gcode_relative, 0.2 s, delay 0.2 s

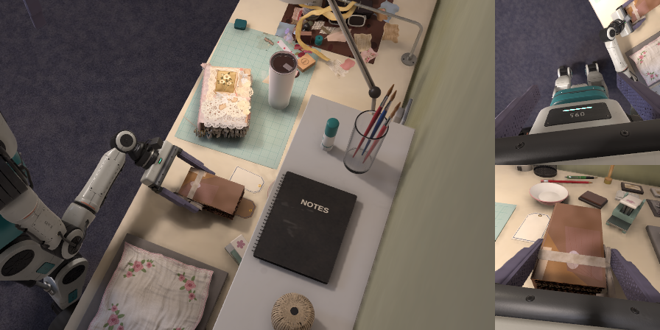R 464 -379 50, 37 -78 -50, -90 -43 0, 107. L 304 -23 638, 0 0 -100, 0 -100 0, 128. Camera 20 -979 1621, 34 32 -88, 73 -68 3

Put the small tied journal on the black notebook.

T1 G91 G1 X-1.1 Y-3.2 Z38.8 A-0.1 B-0.1 C1.3 S97.1
